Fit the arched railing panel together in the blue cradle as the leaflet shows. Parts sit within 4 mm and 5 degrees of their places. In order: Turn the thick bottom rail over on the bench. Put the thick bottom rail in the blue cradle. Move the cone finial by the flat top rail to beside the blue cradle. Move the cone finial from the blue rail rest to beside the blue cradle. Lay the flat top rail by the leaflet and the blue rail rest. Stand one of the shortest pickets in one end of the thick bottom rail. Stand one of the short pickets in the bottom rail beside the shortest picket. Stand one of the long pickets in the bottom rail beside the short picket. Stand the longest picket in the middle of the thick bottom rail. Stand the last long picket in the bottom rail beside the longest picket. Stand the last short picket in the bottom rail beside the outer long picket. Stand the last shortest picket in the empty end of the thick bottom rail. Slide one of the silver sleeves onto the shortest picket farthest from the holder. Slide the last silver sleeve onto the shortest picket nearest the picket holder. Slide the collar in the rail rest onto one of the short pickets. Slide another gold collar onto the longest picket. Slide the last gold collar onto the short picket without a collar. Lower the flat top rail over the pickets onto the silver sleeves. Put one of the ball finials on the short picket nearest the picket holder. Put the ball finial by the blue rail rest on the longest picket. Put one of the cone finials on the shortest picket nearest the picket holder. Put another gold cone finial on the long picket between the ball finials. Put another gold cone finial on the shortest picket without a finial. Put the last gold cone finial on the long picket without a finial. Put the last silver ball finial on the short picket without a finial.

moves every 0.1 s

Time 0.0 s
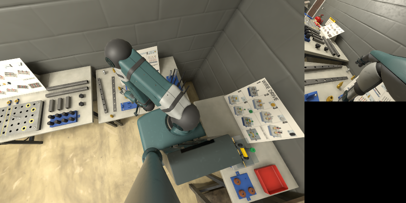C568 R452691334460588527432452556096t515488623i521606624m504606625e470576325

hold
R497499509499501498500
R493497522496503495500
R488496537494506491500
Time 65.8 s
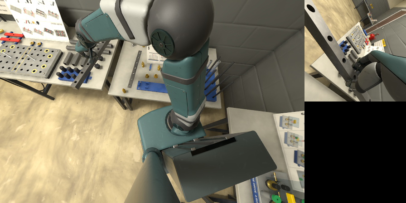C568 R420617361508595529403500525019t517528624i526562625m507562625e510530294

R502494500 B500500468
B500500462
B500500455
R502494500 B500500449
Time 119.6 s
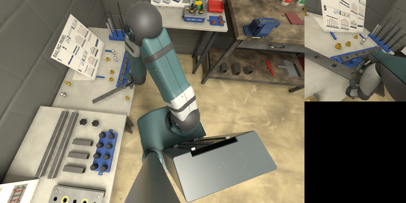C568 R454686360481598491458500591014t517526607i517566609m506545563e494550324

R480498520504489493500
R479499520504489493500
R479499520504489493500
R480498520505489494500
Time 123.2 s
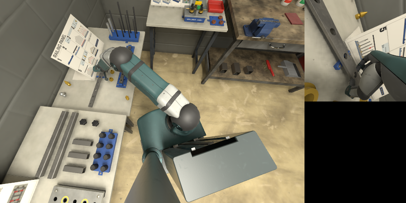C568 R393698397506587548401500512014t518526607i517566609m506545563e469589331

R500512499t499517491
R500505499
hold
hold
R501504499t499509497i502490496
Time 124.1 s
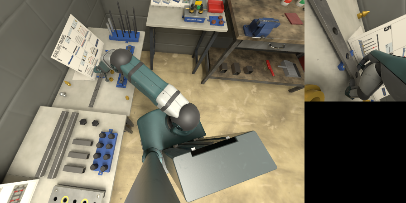C568 R393700397505587548401499512017t517525607i517568609m506545563e468592331

Rt498487503i498516502m500500506
Rt498492502i498511502m500498507
Ri499504502m500500506
Rm500500505
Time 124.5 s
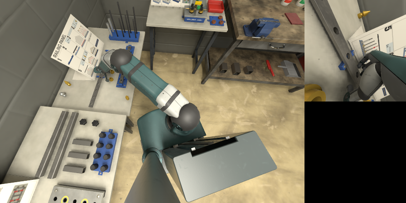C568 R393701397506587548401500512035t516513610i515582610m506543570e469592331

hold
Ri500499500m500500502
Rm500500501
Rm500500501
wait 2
R500489500
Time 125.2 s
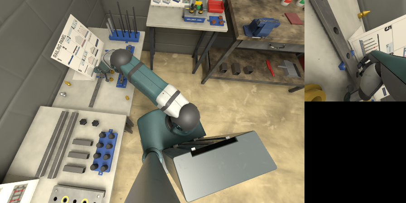C568 R393701397506587548401500512034t515513610i515580611m506544574e469592331

R502478500499501500500
R510474500498503501500
R521477501497506502500
R535477501496510504500
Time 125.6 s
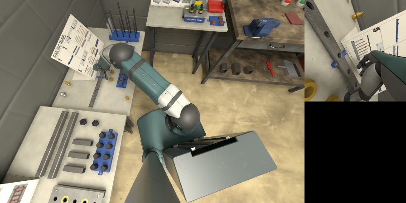C568 R396693397506588547401499515034t515513610i515580611m506544574e471583331

R545474501495513505500
R551472501494514505500
R552472502493515505500
R553473502493515505500
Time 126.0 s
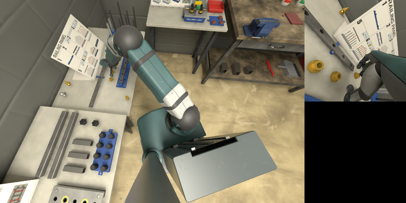C568 R414682397507592539405494532034t515513610i515580611m506544574e481566330

R553473502494515505500
R554473502494516505500
R553473502494516505500
R553473502494516504500
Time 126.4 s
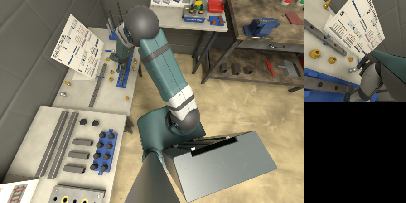C568 R434672397507595530415490552034t515513610i515580611m506544574e493552327

R554473502494516504500
R554473502494516504500
R554473502494516504500
R554472502494516503500
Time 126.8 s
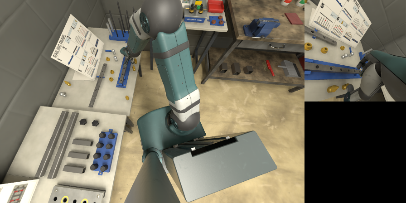C568 R458659397506598519432490572034t515513610i515580611m506544574e506541321

R554472502494517503500
R554472501494517503500
R554472501495517503500
R554472501495517503500
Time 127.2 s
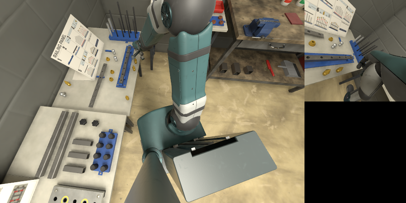C568 R479648396504599511451493587034t515513610i515580611m506544574e518533312

R554472501495517503500
R554472501495517502500
R553472501495516502500
R546476501496514502500
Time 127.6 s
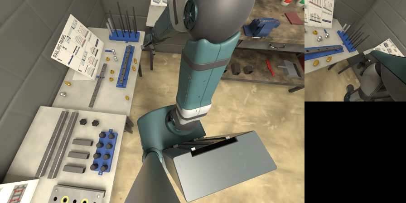C568 R499637396501600503473497596034t515513610i515580611m506544574e527528302

R536482501496511501500
R522490501498506500500
R510496501499503500500
hold
